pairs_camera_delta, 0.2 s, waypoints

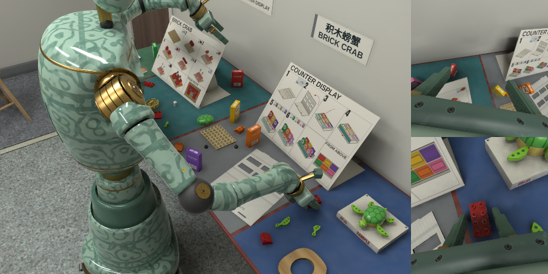R 353 208 1178, 61 43 67, 35 61 -71, 50. L 69 -415 1427, 70 47 53, 12 65 -75, 108. Base. Camera 956, 0 -75 -66

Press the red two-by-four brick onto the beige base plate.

R: position x=+0 y=+0 z=+0 | L: position x=+0 y=+0 z=-1 rotation rx=-0.2 ry=-0.1 rz=-0.3 | base forward=+0 left=+0 turn_left=+0.0
